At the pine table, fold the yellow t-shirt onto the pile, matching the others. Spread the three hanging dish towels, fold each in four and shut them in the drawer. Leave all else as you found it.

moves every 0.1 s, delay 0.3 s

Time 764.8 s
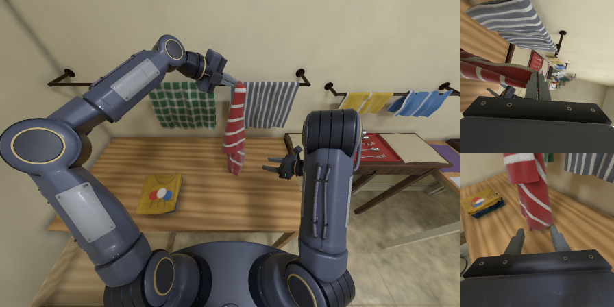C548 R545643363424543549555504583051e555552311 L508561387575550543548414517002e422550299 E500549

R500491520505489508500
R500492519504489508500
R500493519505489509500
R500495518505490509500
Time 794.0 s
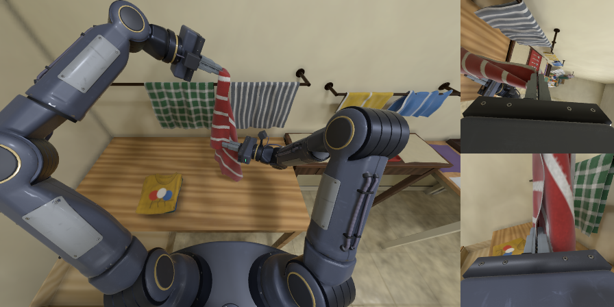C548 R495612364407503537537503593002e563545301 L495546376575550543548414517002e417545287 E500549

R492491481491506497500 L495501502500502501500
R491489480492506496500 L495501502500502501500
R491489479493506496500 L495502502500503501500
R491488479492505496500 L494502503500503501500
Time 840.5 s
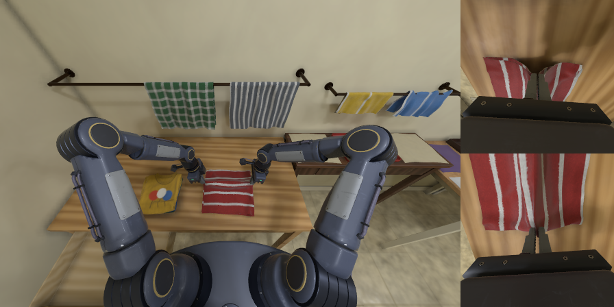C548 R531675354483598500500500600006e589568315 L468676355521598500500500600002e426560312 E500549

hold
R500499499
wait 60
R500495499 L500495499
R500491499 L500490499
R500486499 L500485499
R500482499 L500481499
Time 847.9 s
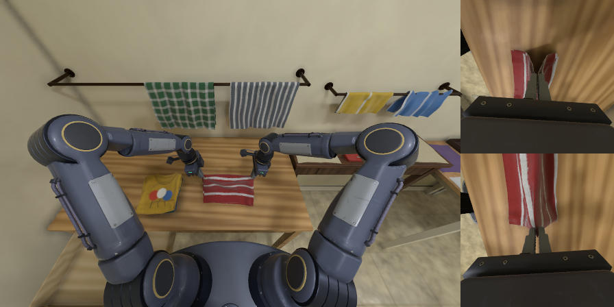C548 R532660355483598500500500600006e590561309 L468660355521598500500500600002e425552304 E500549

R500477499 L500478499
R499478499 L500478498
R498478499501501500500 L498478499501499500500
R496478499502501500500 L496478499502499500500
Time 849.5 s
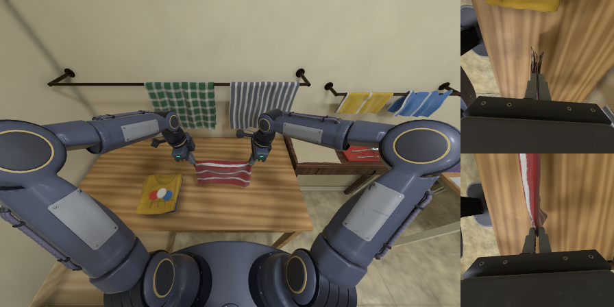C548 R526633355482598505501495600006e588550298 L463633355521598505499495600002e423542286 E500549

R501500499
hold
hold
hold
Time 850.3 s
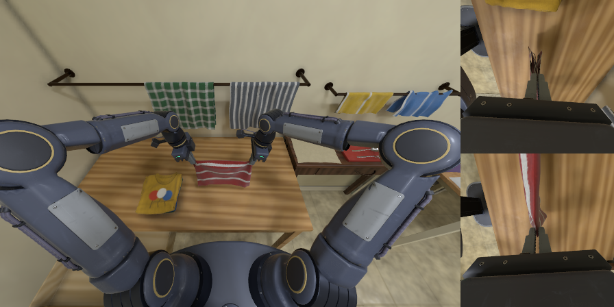C548 R527633355482598505500495600006e588550298 L463633355521598505499495600002e423542286 E500549

hold
hold
R500499499501501500500
R500499499501501500495
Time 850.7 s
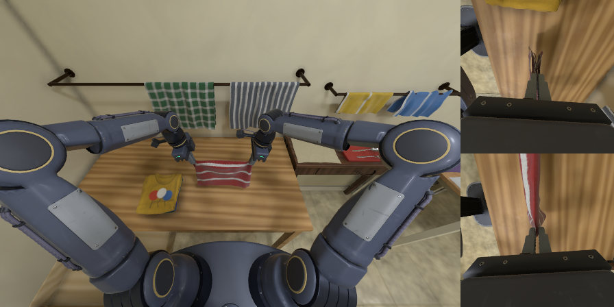C548 R527633355482598505500495600006e588550298 L463633355521598505499495600002e423542286 E500549

hold
hold
hold
hold
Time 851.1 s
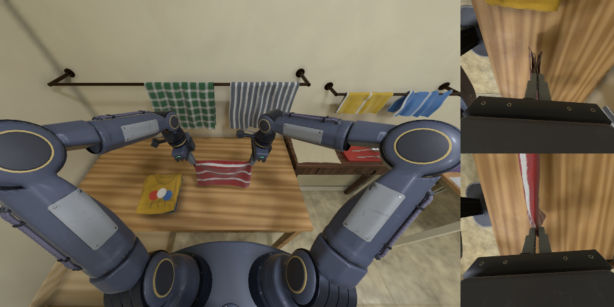C548 R527633355483598506501495600006e588550297 L463633355521598505499495600002e423542286 E500549

hold
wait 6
B499501500
B492504500
B481510500
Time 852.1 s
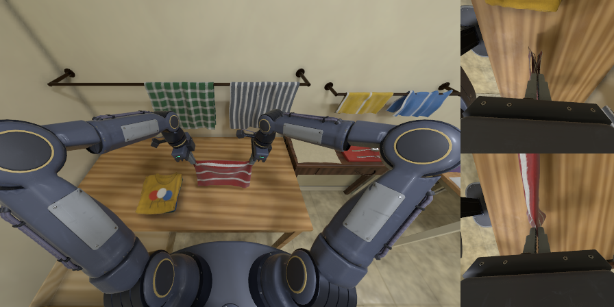C548 R527633355483598506501495600004e588550297 L463633355521598505499495600002e423542286 E500549

B469516499
B459522499
R499499498 B451526499
B444530499
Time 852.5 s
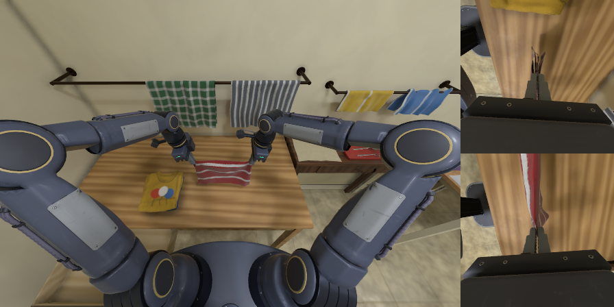C549 R526633354482598505501495600004e588550297 L462633354521598505499495600002e423542286 E500549

B443531499
B442531499
B445529499
B452525499
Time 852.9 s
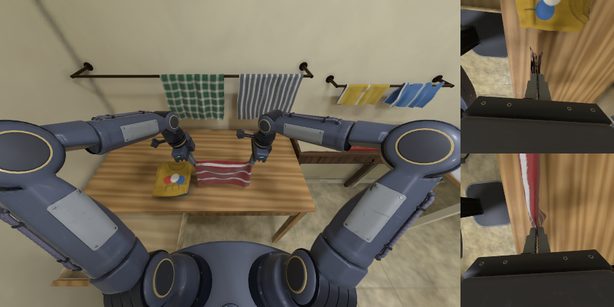C548 R527633354482598506501494600004e590550300 L463633355521598505499495600002e424542289 E500549

B460522499
B470516500
B483509500
hold
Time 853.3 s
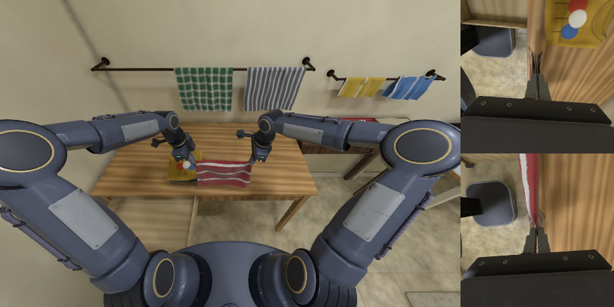C548 R527633355483598506501494600004e589550300 L463633355521598505499495600002e424542289 E500549

hold
hold
hold
hold
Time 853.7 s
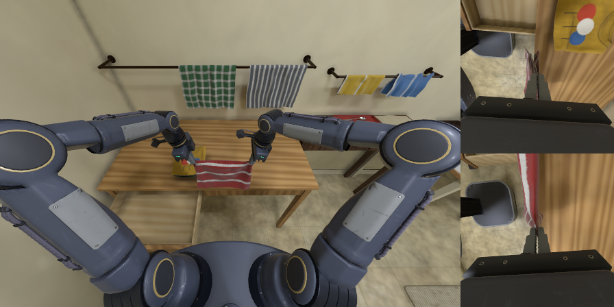C548 R527633355483598506501494600004e588550298 L463633355521598505499495600002e423542287 E500549

R500499498 L500499498
hold
hold
hold
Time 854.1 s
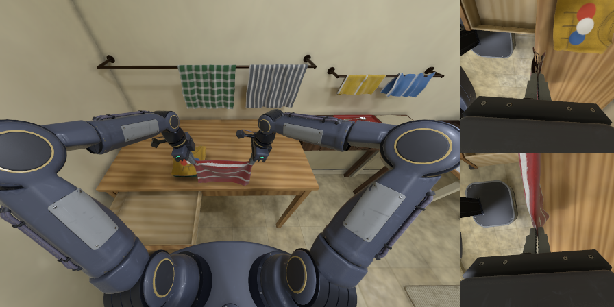C548 R527633355483598506501494600004e588550297 L463633355521598505499495600002e423542286 E500549

hold
hold
hold
hold
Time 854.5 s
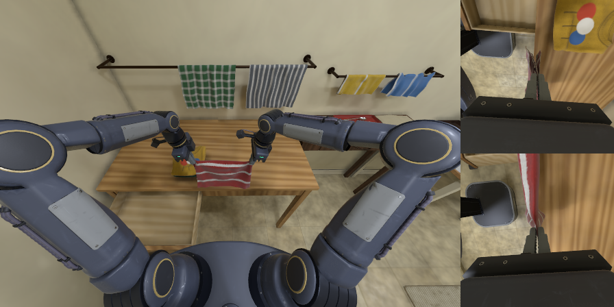C548 R527633355483598506501495600004e588550297 L463633355521598505499495600002e423542286 E500549

hold
hold
hold
hold
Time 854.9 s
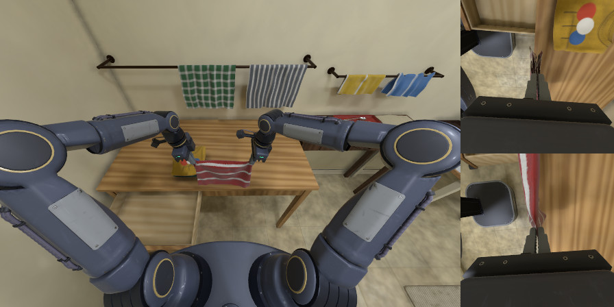C548 R527633355483598506501495600004e588550297 L463633355521598505499495600002e423542286 E500549

hold
hold
hold
hold
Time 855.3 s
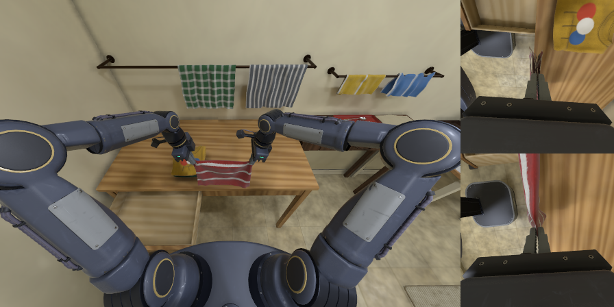C548 R527633355483598506501495600004e588550297 L463633355521598505499495600002e423542286 E500549

hold
hold
hold
hold
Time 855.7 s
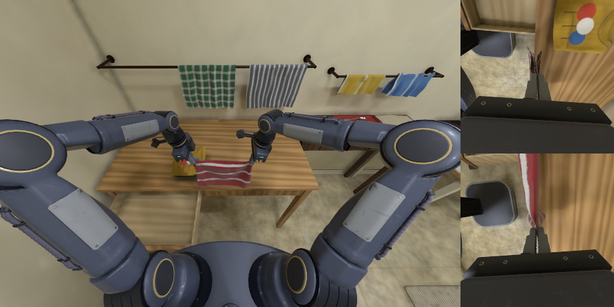C548 R527633355483598506501495600004e588550297 L463633355521598505499495600002e423542286 E500549

hold
hold
hold
hold
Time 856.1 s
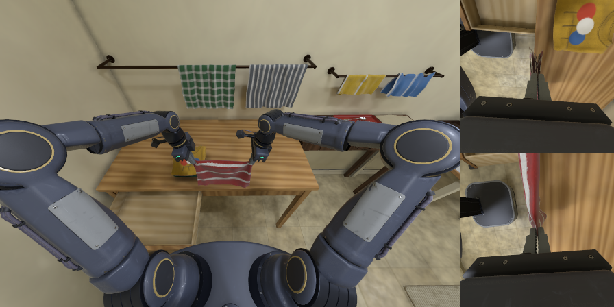C548 R527633355483598506501495600004e588550297 L463633355521598505499495600002e423542286 E500549

hold
hold
hold
hold
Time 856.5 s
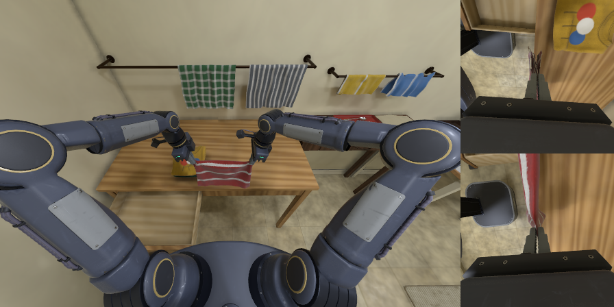C548 R527633355483598506501495600004e588550297 L463633355521598505499495600002e423542286 E500549

hold
hold
R495499498 L495499498
R490499497 L490499497
R484500496 L484500495
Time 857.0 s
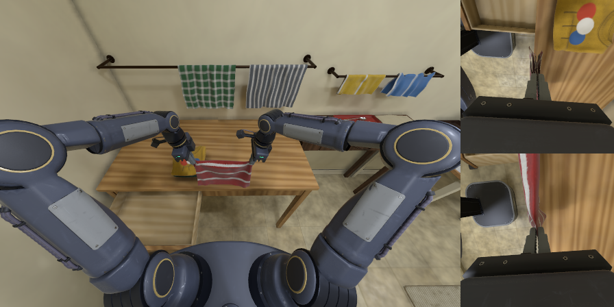C548 R527633355483598506501495600004e588550297 L463633355521598505499495600002e423542286 E500549

R480500495 L480500494501500500500
R476500493501500500500 L476501493
R475500493 L475501493
R475501493 L475501493501499500500
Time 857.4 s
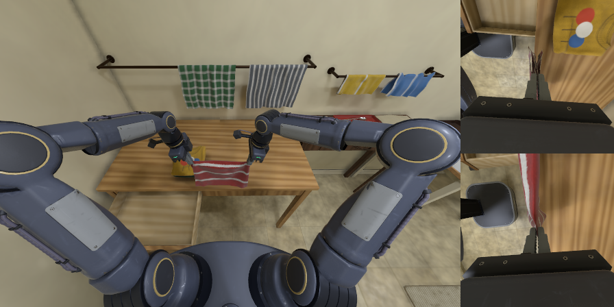C548 R523633354483598506501494600004e586550299 L459633354521598505499495600002e422542285 E500549

R475502494501500500500 L475501493
R475502494 L475501493
R475502494 L475502494
R476502495501500501500 L475502495501500501500
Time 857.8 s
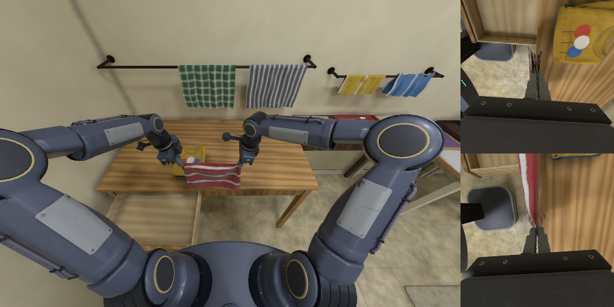C548 R514633352483598507501494600004e581550302 L450634352521598506499494600002e420541280 E500549

R476502495 L476502495
R476502494501500500500 L476502494
R476503494 L475503494501499500500
R476503495501500500500 L475503495
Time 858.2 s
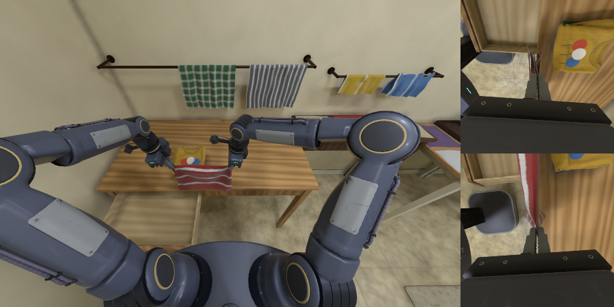C548 R503635350483598508501493600004e575551305 L439635350521597507498493600002e418541276 E500549

R476503495 L476503495
R476503495 L477503495
R476504495 L476504495
R476505495501500500500e481507510 L475505495501500500500
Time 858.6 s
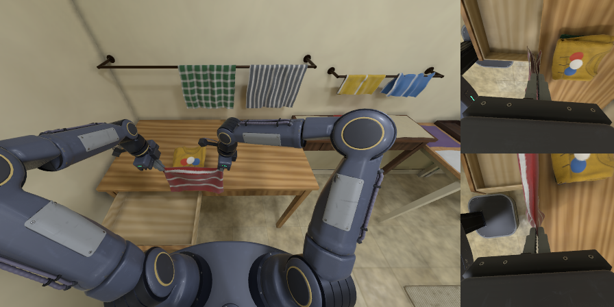C548 R492636348483598508501492600004e568552309 L428636348521597508498492600002e417541274 E500549

R475507495 L475507495
R474508495 L475508495
R475508495 L475508495
R475509495501500501500 L475509495
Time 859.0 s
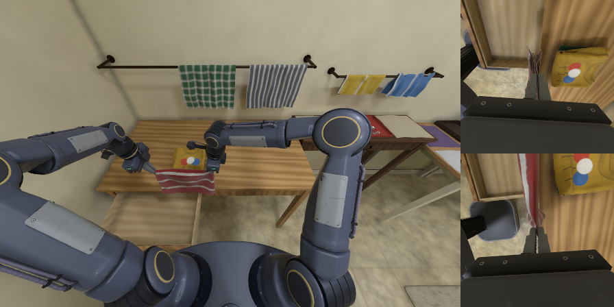C548 R482638346483598509501491600004e560554312 L418638346521597509498491600002e415541273 E500549

R476509495 L476510495
R476511496 L476510496501500501500
R478511497 L477510497e489509503
R478512497 L478512496
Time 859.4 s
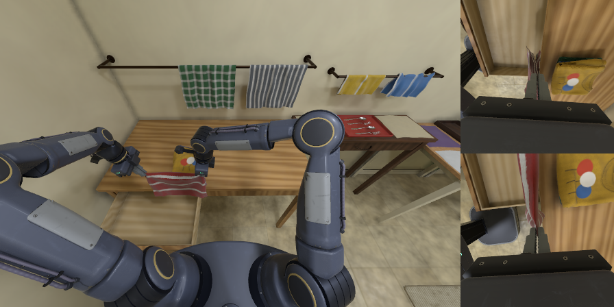C548 R471642345483598509501491600004e551557315 L408642344521597509498491600002e412543274 E500549

R479512496501500500500 L479513496
R481513497 L481513497501499500500
R483513498 L482513498
R484514499 L484514499
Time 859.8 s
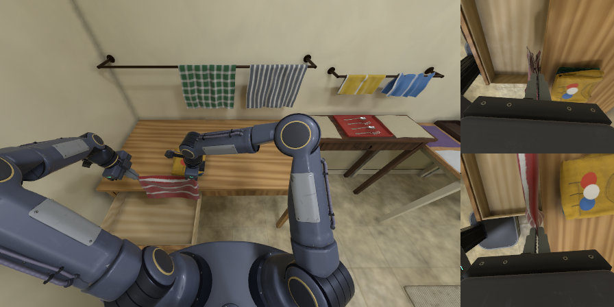C548 R461647344482598510501490600004e542560317 L398647343521597510498491600002e408546276 E500549

R485515500 L485515500
R485518502 L486517502
R486520504 L486519504
R488522504 L487522505
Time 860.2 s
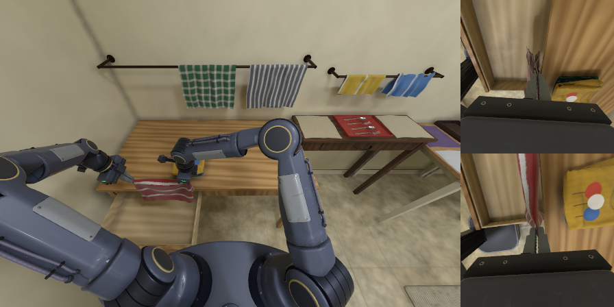C548 R455652343483598510501490599004e534564318 L391652342521597510497490599002e405550278 E500549

R489523504 L489523505
R491523504 L492523503
R494523503 L494523502
R496525501e491518506 L496525500
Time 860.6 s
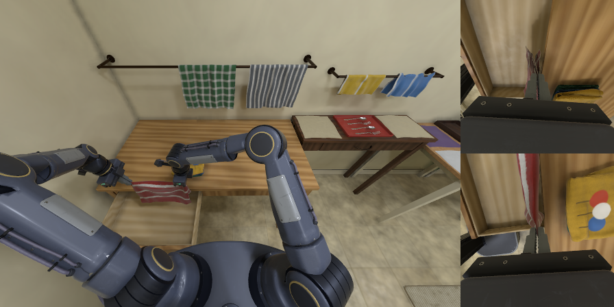C548 R448661344483598510501490599004e527571320 L384661344521597510497490599002e400556283 E500549

R498525498e492518506 L497525499
R499524497 L499524498
R500523496 L500523496
R500520492 L500519492
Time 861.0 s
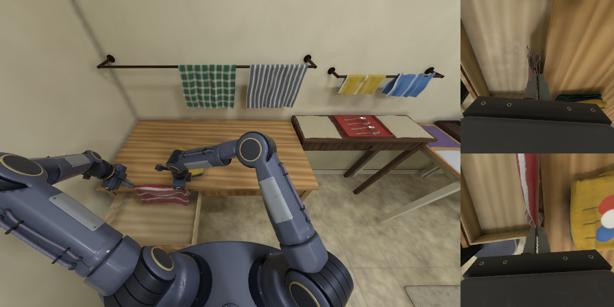C548 R444672346483598510501490599004e522578322 L381672346521597510497490599002e396563287 E500549

R501517487501500500500 L501516486501500500500
R501513479 L501513480
R501512474501500500500 L501511475501500500500
R501512474 L501511473501500500500
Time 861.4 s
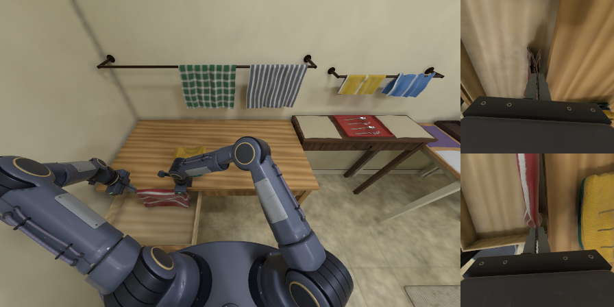C548 R444680345483598510501490599004e519583323 L380681345521597510497490599002e393568289 E500549

R501513475501500500500 L501513475501500500500
R501514477 L501514477501500500500
R501514478501500500500 L501514479
R501516479 L501516479e490508490
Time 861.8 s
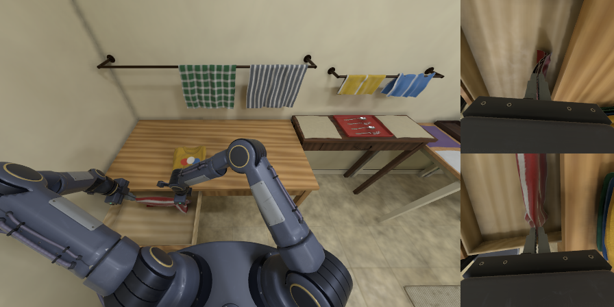C548 R444687336483598512501488599004e515581321 L380687335521597512497489599002e391568285 E500549

R501517480501501500500 L501516480501500500500
R501517480 L501517480
R501517480 L501516481
R501517481 L501517480
